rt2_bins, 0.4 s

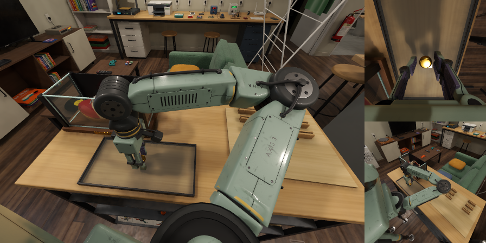R 404 241 39, 0 0 -100, -96 -26 0, 40. Base. Head 21 47. Camera 231 29 467, 64 25 -73, 36 -93 0

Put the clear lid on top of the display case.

0 128 128 128 128 128 128 254 128 128 128 128 128
